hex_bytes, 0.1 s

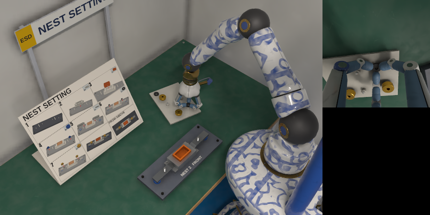R 112 1202 1074, 0 100 1, -17 1 -99, 17, tips 0 -16 132, 14 8 132, -14 8 132. Base. Camera 1214, 0 75 66, 100 0 0

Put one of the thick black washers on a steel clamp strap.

7F88027A38247CF80FFC4800800800800800800800800800800800800
